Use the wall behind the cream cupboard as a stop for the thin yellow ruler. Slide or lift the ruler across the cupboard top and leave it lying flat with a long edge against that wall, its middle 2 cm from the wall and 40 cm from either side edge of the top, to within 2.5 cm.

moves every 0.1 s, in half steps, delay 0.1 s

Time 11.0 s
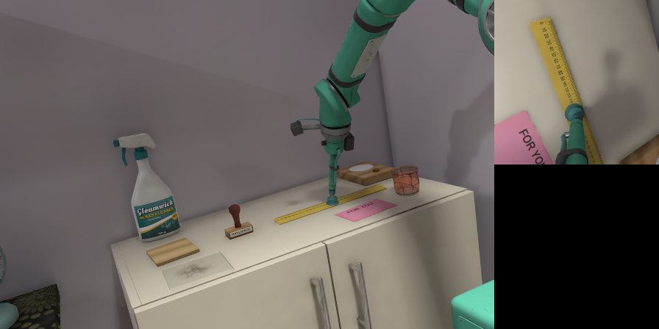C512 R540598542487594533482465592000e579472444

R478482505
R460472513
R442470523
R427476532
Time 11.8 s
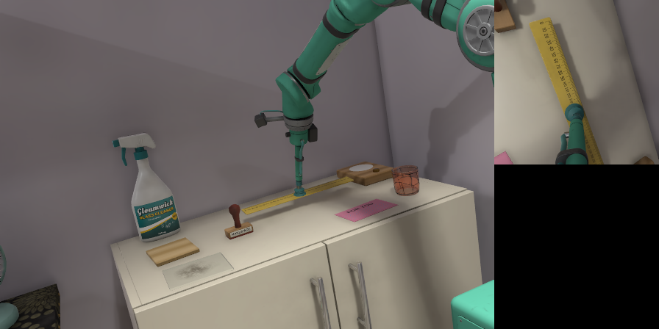C512 R517591553488594531482467593000e567480454

R422502552
R429506553501500502500
R437510550
R445514548503500501500
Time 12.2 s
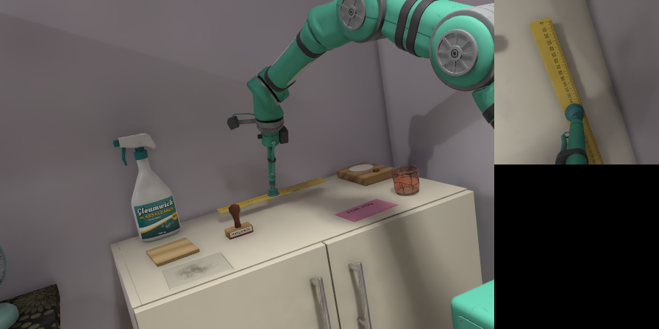C512 R501591564488595530482468593000e557493464

R451518548
R463522540
R477520528
R489512516
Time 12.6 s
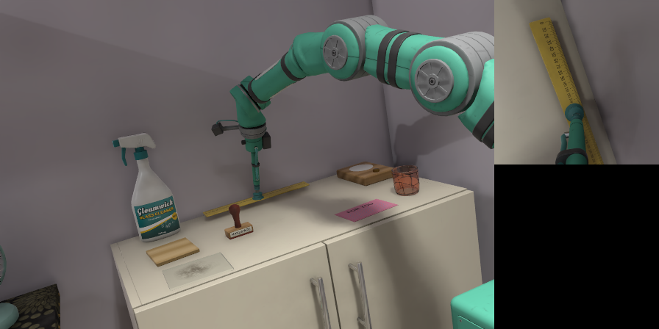C512 R492596573488595530481469593000e552506471

hold
hold
hold
hold
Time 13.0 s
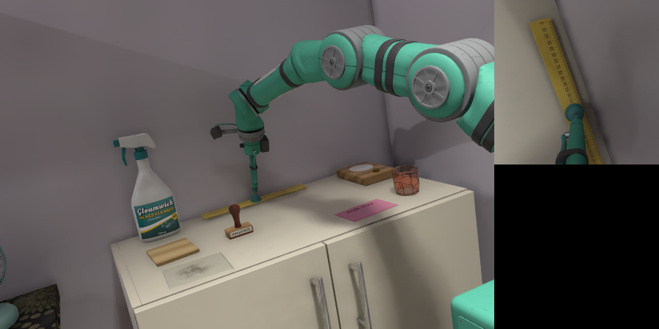C512 R492597574488594530482468593000e551507471

hold
R497500503
R495500504
R497502503
hold
